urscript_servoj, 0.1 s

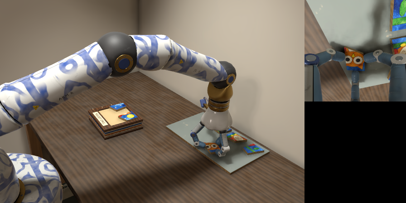R joints 12 62 8 54 -7 63 41, 679 -84 14, 2 1 -100, 69 -72 0, 43, tips 0 -32 133, 24 14 132, -25 15 132. Torso joints 532. Base. Camera 67 -632 596, 50 73 -46, 83 -56 1
servoj([0.2041, 1.0740, 0.1404, 0.9473, -0.1182, 1.1082, 0.7187])
rq_move(178)
set_thumb([0.000, -0.032, 0.133])
set_index([0.024, 0.014, 0.132])
set_middle([-0.025, 0.015, 0.132])
set_torso([0.532])
set_base([0.000, 0.000, 0.0000])

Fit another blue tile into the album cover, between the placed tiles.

rq_move(208)
set_thumb([0.000, -0.027, 0.131])
set_index([0.020, 0.012, 0.130])
set_middle([-0.020, 0.012, 0.130])
